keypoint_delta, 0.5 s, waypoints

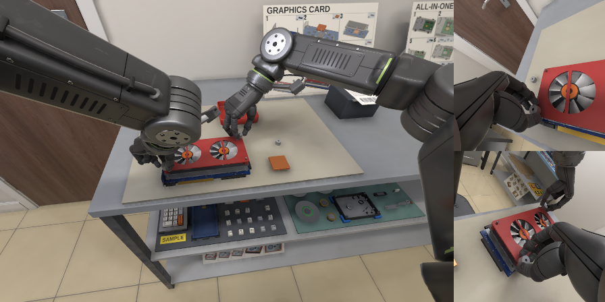R 33 320 386, 0 100 0, -87 0 -49, 10, tips 16 28 104, 22 49 106, 4 51 105, -8 34 49, -18 34 44. L -134 319 281, 0 100 0, 79 0 -61, 12, tips 12 -27 104, 21 -50 106, 5 -52 105, -8 -35 47, -18 -35 43. Base. Camera 386, 0 71 71, 100 0 0

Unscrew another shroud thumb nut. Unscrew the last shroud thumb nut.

R500500500511500506488500494t497494500i499507500m501505500r500499504l500500503 L500501500509499494493499507t500505500i500493500m500496500r500501505l500502504 B500500500
